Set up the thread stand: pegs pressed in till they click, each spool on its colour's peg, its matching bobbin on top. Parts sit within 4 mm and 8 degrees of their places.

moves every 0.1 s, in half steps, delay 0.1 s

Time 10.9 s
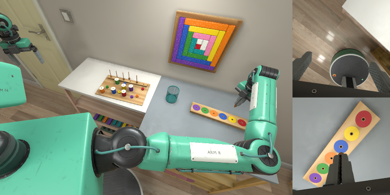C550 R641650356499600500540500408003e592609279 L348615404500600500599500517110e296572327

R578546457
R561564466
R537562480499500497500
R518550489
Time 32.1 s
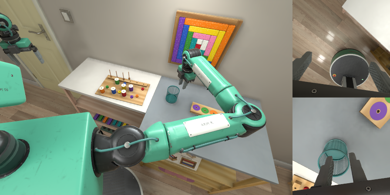C550 R560651399500600500540500408030e588597312 L348615404500600500599500517110e296572327

R402496550
R401494552
R402500550
R402498550
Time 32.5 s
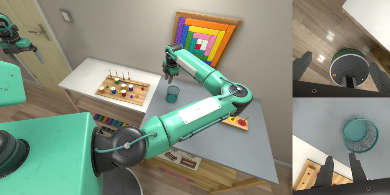C550 R542650409501600500540500408030e583592325 L348615404500600500599500517110e296572327

R402498550e443472587
R402498550499500502500e437474586
R401496552
R402498550
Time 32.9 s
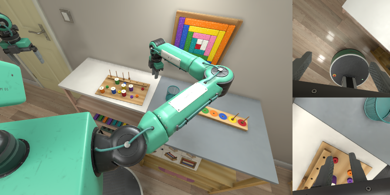C550 R521651421500600500540500408030e572587343 L348615404500600500599500517110e296572327

R402496550
R402496550
R402498550
R404500551
